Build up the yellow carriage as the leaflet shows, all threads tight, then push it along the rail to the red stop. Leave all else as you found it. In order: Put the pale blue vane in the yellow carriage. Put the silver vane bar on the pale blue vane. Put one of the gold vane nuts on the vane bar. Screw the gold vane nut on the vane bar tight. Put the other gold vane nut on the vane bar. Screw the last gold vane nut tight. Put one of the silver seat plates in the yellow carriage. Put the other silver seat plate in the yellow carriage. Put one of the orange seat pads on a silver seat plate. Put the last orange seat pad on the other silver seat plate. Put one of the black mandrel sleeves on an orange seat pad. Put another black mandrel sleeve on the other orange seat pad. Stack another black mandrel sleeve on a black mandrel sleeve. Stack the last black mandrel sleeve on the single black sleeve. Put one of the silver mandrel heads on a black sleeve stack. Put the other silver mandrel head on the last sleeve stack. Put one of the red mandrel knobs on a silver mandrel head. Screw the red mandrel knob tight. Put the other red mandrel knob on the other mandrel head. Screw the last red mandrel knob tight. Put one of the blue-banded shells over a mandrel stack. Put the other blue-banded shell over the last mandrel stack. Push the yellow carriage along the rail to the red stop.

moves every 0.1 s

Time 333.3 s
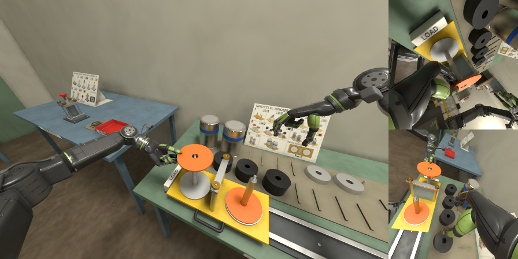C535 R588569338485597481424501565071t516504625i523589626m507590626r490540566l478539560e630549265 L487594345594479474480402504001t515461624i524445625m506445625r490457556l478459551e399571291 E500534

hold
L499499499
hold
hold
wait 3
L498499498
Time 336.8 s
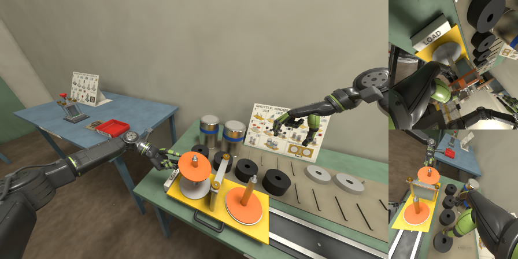C535 R588569338485597481424501565071t516504625i523589626m507590626r490540566l478539560e630549266 L487601345594479474480402504028t515475624i525431625m507431625r490459559l478460553e400574291 E500534

Lr500501505l501501506
Lr500500504
L500499498500500502500m500502500r500500502l501501504
L501502497501499506500i500501500r500500502
L501506497502498510500i500502500m500503500
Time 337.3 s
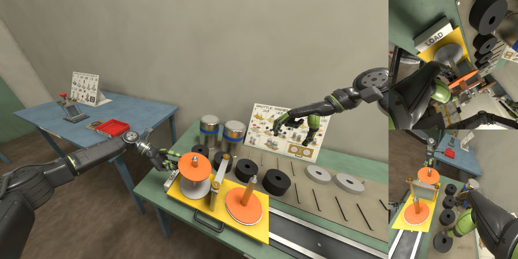C535 R588569338485597481424501565071t516504625i523589626m507590626r490540566l478539560e630549265 L487602344596486475486401503029t515475624i523430625m507431625r490460565l479461559e400573291 E500534

L500509497502497513500i500502500l500500501
L500511497502496515500m499500500
L500511497502496516500m500499500
L500511497502497517500
L500511497502497517500
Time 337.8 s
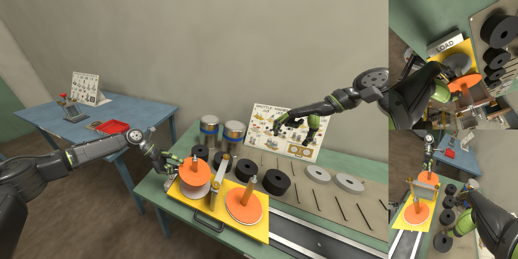C535 R588569338485597481424501565071t516504625i523589626m507590626r490540566l478539560e630549266 L488610343597515481516401500029t515475624i523431625m507431626r490460566l478461560e399566292 E500534

L501512496503497516500e505483506
L501512496503497516500e507483507
L501512497502496516500e510483509
L501513497502496516500
L501513497502496516500
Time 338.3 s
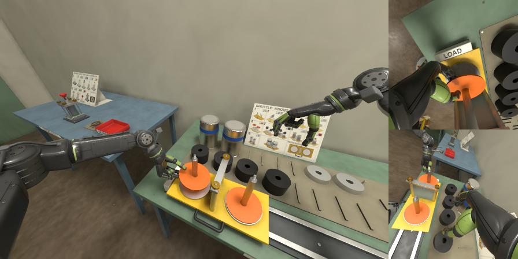C535 R588569338485597481424501565071t516504625i523589626m507590626r490540566l478539560e630549266 L488618342589545489545411498029t515475624i523431625m507431626r490460566l478461560e403557295 E500534

L501512497502497517500
L501513496503497516500
L501513496503497515500
L501512497502497514500
L501511498502497514500
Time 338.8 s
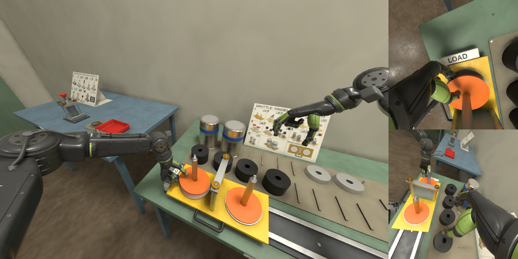C535 R588569338485597481424501565071t516504625i523589626m507590626r490540566l478539560e630549266 L489627341573569496569427498029t515475624i523431625m507431626r490460566l478461560e412551301 E500534

L501511498502497513500
L499509498501497511500
L494506498501498508500
L489502499
L486500499e494495497
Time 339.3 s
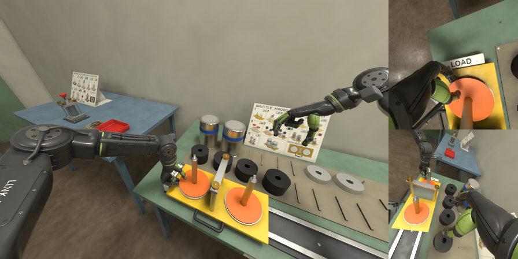C535 R588569338485597481424501565071t516504625i523589626m507590626r490540566l478539560e629549266 L486631341562579499579438500029t515475624i523431625m507431626r490460566l478461560e418549304 E500534

L485499499500500500500e492495496
L488499499e493500497
L493499499
hold
hold
hold
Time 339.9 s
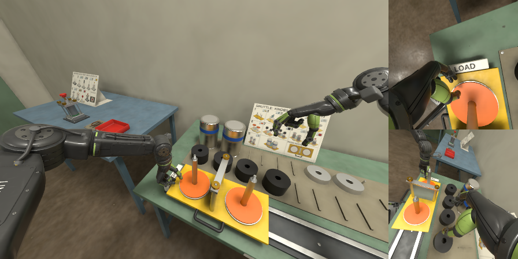C535 R588569338485597481424501565071t516504625i523589626m507590626r490540566l478539560e630549266 L482631341562579499579438500029t515475624i523431625m507431626r490460566l478461560e415548302 E500534

L499490499
L499480499
L499471499
L499465499
L499460499
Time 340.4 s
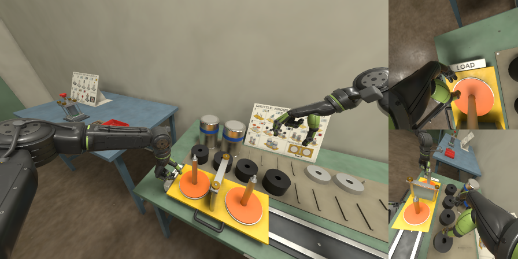C535 R588569338485597481424501565071t516504625i523589626m507590626r490540566l478539560e630549266 L482620341562579499579438500029t515475624i523431625m507431626r490460566l478461560e413543301 E500534

L499458500e499479495
L499462500500500500500
L500469499
L499483499
hold
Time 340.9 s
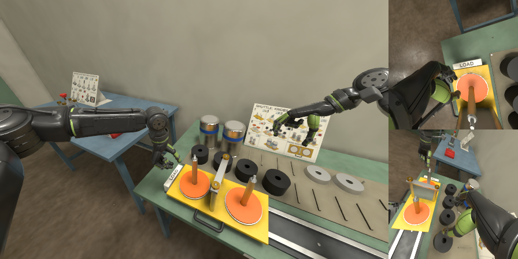C535 R588569338485597481424501565071t516504625i523589626m507590626r490540566l478539560e630549266 L482603341562579499579438500029t515475624i523431625m507431626r490460566l478461560e412534298 E500534

hold
hold
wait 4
Lt500502501i500497501
Lt500515502i501481500m500490500r500501505l501500501
Lt500537498i500459493m499471498r498491529l501500515
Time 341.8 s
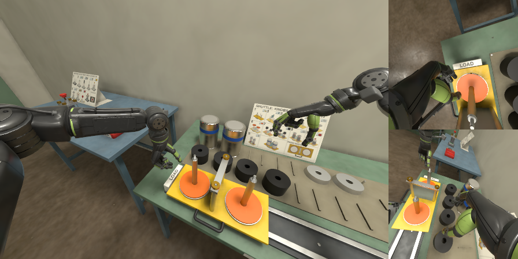C535 R588569338485597481424501565071t516504625i523589626m507590626r490540566l478539560e630549266 L482603341562579499579438500044t515483626i524421626m507426626r490460569l479461560e412535298 E500534

Lt500552487i498450486m498454492r496456548l497479540
Lt499546482i497458482m498451484r495423538l492438539
Lt498528484m498468486r495421511l489416510
Lt500512490i499489492r501453494l494436489
Lt501504495m499493495r503483494l499472483
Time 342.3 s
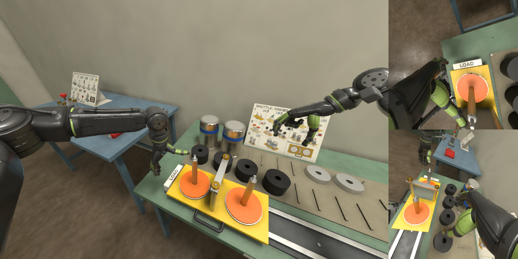C535 R588569338485597481424501565071t516504625i523589626m507590626r490540566l478539560e630549266 L482603341562579499579438500096t514536608i521371607m504373611r485377608l469381590e412535298 E500534

Lm500496497r503491495l501493492
L500494499t501492507i500512510m500510509r502506507l502505505
L500484499t500488510m500511510
L500476501501501500500t500489509i500512509m500511509r500507506
L501473503503502501500t500496503r500504502
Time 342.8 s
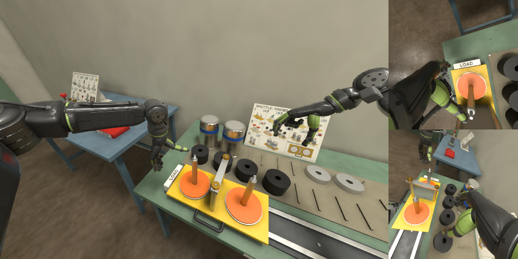C535 R588569338485597481424501565071t516504625i523589626m507590626r490540566l478539560e630549266 L482595342562579500579438498096t515526616i521382617m504382619r488381614l472385595e412532297 E500534

L504477506505504501500t500501499
L506485510507506501500t500502498r500501501
L509496514509509501500t500500499e510496503
L512506518511511501500t500497502
L513513519512512502500t500498501i500501501m500501500
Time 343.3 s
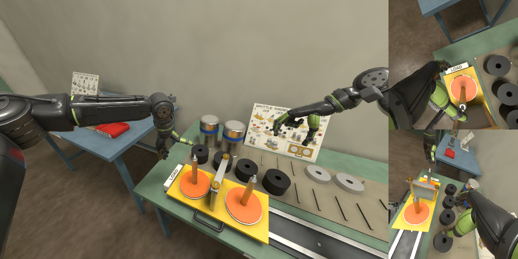C535 R588569338485597481424501565071t516504625i523589626m507590626r490540566l478539560e629549266 L488592350560580503578443476096t515525616i521383617m504383619r488382615l472385595e417529298 E500534

L513515520513512502500t500493503i500504502m500503500
L512515520514512501500t500498501i500499500m500500499
L512514519514512501500t500500501m500499500
L512515519513512502500i500498499
L513515519513512502500m500499500
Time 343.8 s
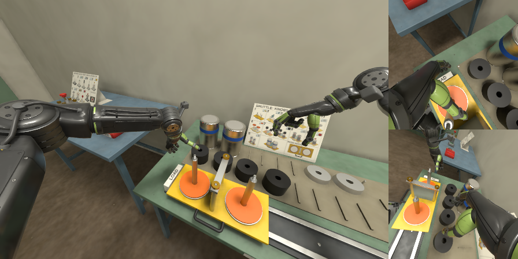C535 R588569338485597481424501565071t516504625i523589626m507590626r490540566l478539560e630549266 L495601362558581509571456445096t515523617i521383618m504383619r488382615l472385595e422534302 E500534

L514515519513512501500e512509507
L513515520514512501500
L513515520514512502500
L512515519513512502500
L512515519513512501500
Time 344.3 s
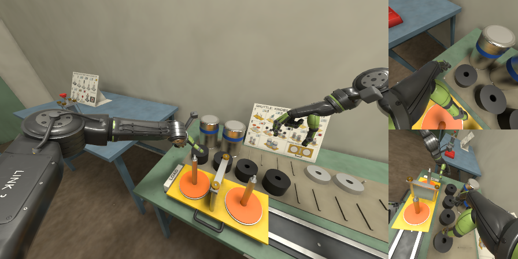C535 R588569338485597481424501565071t516504625i523589626m507590626r490540566l478539560e629549265 L502610374557580516557475422096t515524617i521384618m504383619r488382615l472385595e428541306 E500534

L513516520513512501500
L513515520513512501500e512518505
L513515519514512501500e513520505
L513515519514512501500e512523504
L513515520513512501500e511530504
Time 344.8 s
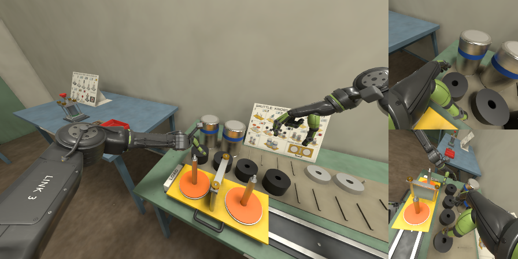C535 R588569338485597481424501565071t516504625i523589626m507590626r490540566l478539560e629549265 L510619386559578522537498407096t515524617i521384618m504383619r488382615l472385595e434551309 E500534

L512514519513511501500e510533501
L510513516512509501500
L508509513509507500500
L505507509506506500500
L503503505505504500500
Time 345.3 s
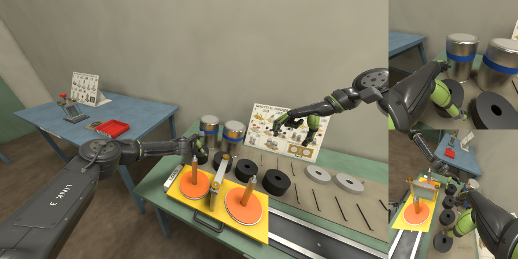C535 R588569338485597481424501565071t516504625i523589626m507590626r490540566l478539560e629549265 L515625394561575525521515403096t515524617i521384618m504383619r488382615l472385595e439564309 E500534

L500501502
hold
hold
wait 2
L495503497
L491508496
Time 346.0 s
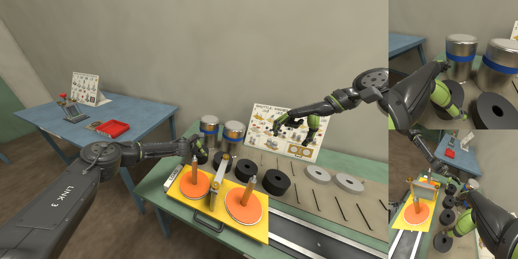C535 R588569338485597481424501565071t516504625i523589626m507590626r490540566l478539560e629549265 L514626394561575526521516404096t515524617i521384618m504383619r488382615l472385595e439567309 E500534

L492513496
L497517497
L499519498
L500518499
L500516499
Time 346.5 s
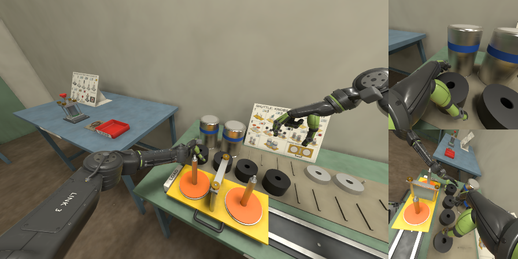C535 R588569338485597481424501565071t516504625i523589626m507590626r490540566l478539560e629549265 L512636393561575526521516404096t515524617i521384618m504383619r488382615l472385595e439575307 E500534

L499514499
L499507499
L499502499
hold
hold
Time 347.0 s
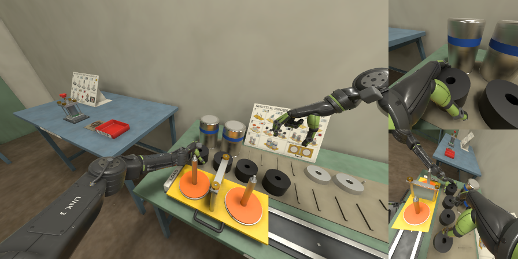C535 R588569338485597481424501565071t516504625i523589626m507590626r490540566l478539560e629549265 L512640393561575526521516404096t515524617i521384618m504383619r488382615l472385595e440579306 E500534

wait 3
L500498498
hold
L499498499
hold
hold
Lt492500500i500503502m500503503r499503503l497504503
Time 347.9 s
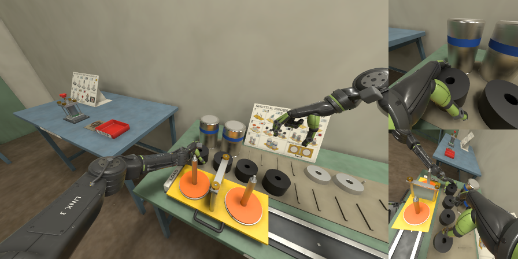C535 R588569338485597481424501565071t516504625i523589626m507590626r490540566l478539560e629549265 L512640393561575526521516404096t515524617i521383618m504383619r488382615l472386595e440578306 E500534

Lt490492503i501509503m500509502r499509503l498505504
Lt492486505i501509503m499509502r498509503l497507505
Lt497490503i500504502m499509502r498509503l497508505
Lt501486505i499504502m500503503r499509502l497508505
Lt500481505i500507503m500507502r500509502l497508504
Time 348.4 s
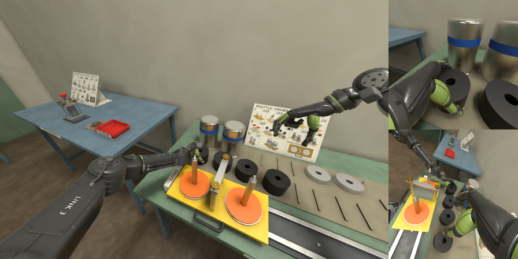C535 R588569338485597481424501565071t516504625i523589626m507590626r490540566l478539560e630549265 L512640393561575526521516404096t506513621i522388620m504389622r485393619l467397603e440578306 E500534

Lt499482505i500509503r500509502l498508504
Lt499484504i500509503m500508501r499509502l498508504
Lt499487503i500510503r500510502l498509503
Lt500489503l499509503
Ll499509503
Li499509503r500508502l499509502
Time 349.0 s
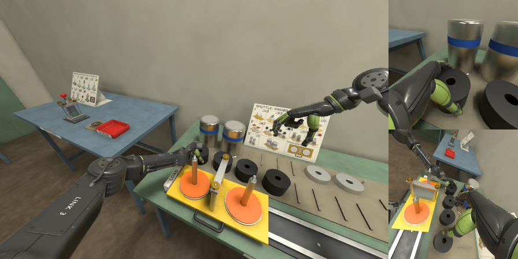C535 R588569338485597481424501565071t516504625i523589626m507590626r490540566l478539560e629549266 L512640394561575527522517404096t505513621i522389620m504390622r485394620l463409608e440579306 E500534

L499498498
L499490498e500486504
L499479498
L498465499499500500500t499489503
L497456498i500504501l504504501
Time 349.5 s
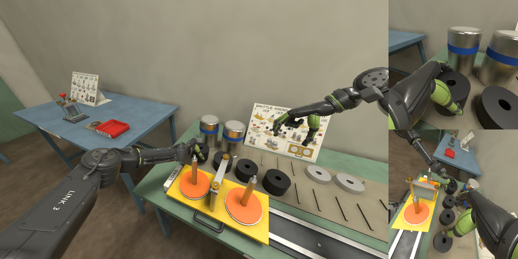C535 R587569338485597481424501565071t516504625i523589626m507590626r490540566l478539560e629549265 L512630393561575526522516404096t506513621i522396623m503391623r483396620l459412608e438571307 E500534

L497449497t498490503i500503501r502505501
L497449495e493457503
L497450493500501501500i500503501r502505501
L497453489500502501500
L495456485500502500500
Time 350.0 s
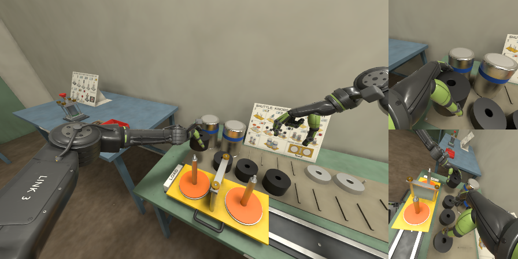C535 R588569338485597481424501565071t516504625i523589626m507590626r490540566l478539560e629549265 L512604389561575525520516403096t505515621i522398624m503391623r483396621l460411607e432550308 E500534

L495459481500503500500e487467493
L494461476500504500500e487467492
L494463472500504500500e483470489
L494466468499504500500e483473488
L493469465499505501500e482475486
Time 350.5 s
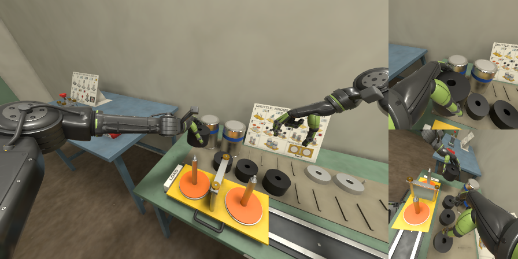C535 R588569338485597481424501565071t516504625i523589626m507590626r490540566l478539560e630549265 L510586375563575520513515402096t505515621i522398624m503391623r483396621l460411607e422535302 E500534

L492472461500506501500e480478484
L492473458500506500500e479479482
L492474456499507500500e479479480
L492475455499507500500e480480479
L492476456500507500500e481482478
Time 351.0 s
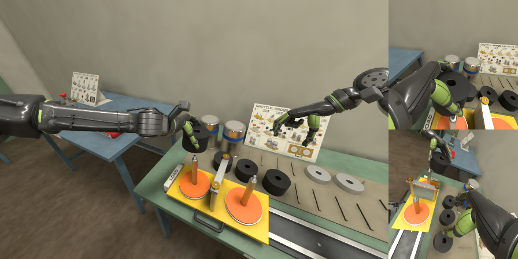C535 R588569338485597481424501565071t516504625i523589626m507590626r490540566l478539560e630549265 L507573352565575513502515401096t505515621i522398624m503391623r483396621l460411607e409524292 E500534

L492478459500506500500e483484478
L494489468499505500500e487492485
L496501478499504500500e492501494
L497509489e496508501
L498511495e499509504
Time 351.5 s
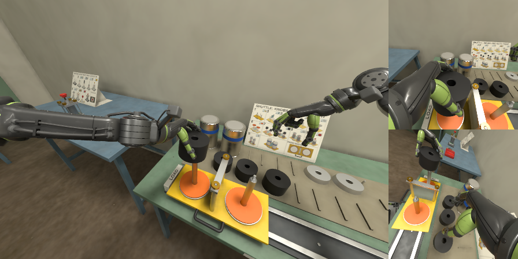C535 R588569338485597481424501565071t516504625i523589626m507590626r490540566l478539560e630549266 L505572339566575508496514401096t505515621i522398624m503391623r483396621l460411607e402522286 E500534

L498506498e499505502
L499500498e501501501
Le502499500
L499497498
hold
hold
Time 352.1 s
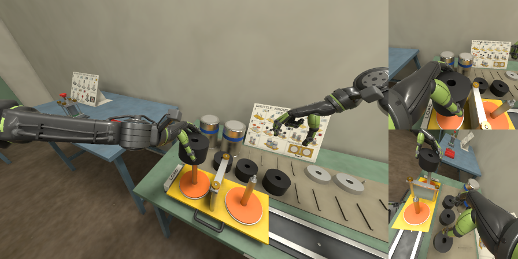C535 R588569338485597481424501565071t516504625i523589626m507590626r490540566l478539560e630549266 L505573339566575508495514401096t505515621i522398624m503391623r483396621l460411607e402523286 E500534

hold
hold
L498498499503500497500
L499498499505500493500
L499499500505500491500
L498499501505500492500
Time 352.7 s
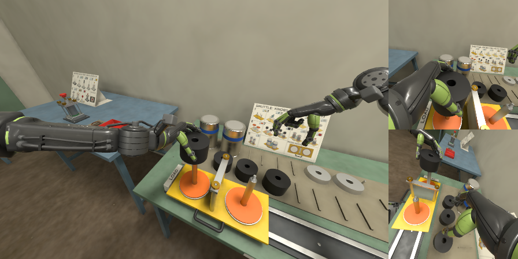C535 R588569338485597481424501565071t516504625i523589626m507590626r490540566l478539560e630549266 L505573340572569512497520402096t505515621i522398624m503391623r483396621l460411607e399531287 E500534

L499499499503501495500
hold
hold
hold
hold
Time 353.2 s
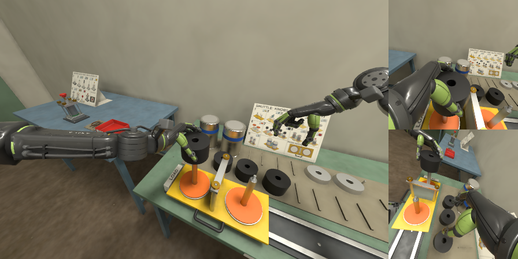C535 R588569338485597481424501565071t516504625i523589626m507590626r490540566l478539560e630549265 L505574340575565513497523403096t505515621i522399624m503391623r483396621l460411607e397536288 E500534

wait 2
L498499499
L498504499501500499500
L497510499
L497515499
L498516499
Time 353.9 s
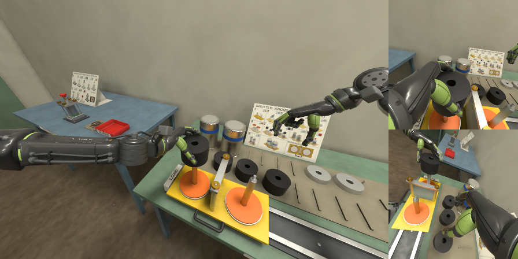C535 R588569338485597481424501565071t516504625i523589626m507590626r490540566l478539560e630549265 L505579340575564514498523403096t505515621i522399624m503391623r483396621l460411607e396541288 E500534

L499516499
L499518498
L499523498
L499529498
L499534498
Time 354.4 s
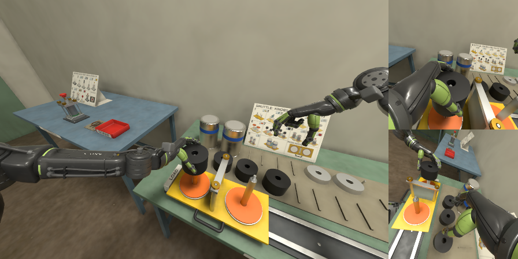C535 R588569338485597481424501565071t516504625i523589626m507590626r490540566l478539560e630549266 L505592341575565514498523403096t505515621i522399624m503391623r483396621l460411607e396553290 E500534

L499537498500500499500
L499538498
L500537498
L500532498
L500525498
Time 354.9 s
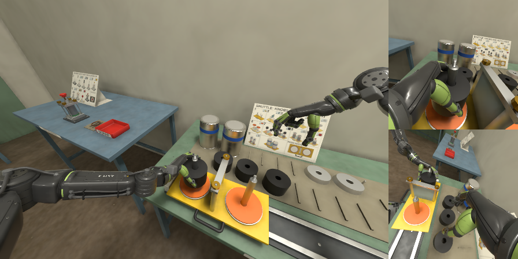C535 R588569338485597481424501565071t516504625i523589626m507590626r490540566l478539560e630549265 L505614341575564514498523403096t505515621i522399624m503391623r483396621l460411607e398572289 E500534

L500518498
L500511498
L500507498
L500505498
L500502498
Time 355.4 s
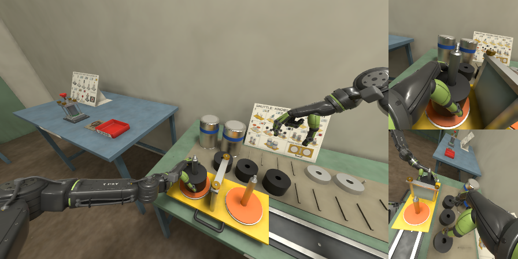C535 R588569338485597481424501565071t516504625i523589626m507590626r490540566l478539560e630549265 L505622341575565514498523403096t505515621i522399624m503391623r483396621l460411607e398578288 E500534

L499499498
hold
hold
L500499498t499491502m501505500r502504501l503504501
Lt500497501i500501500m500502500r501501500l501501500
Lt500502499i500499500m500499499r500499500l500499500
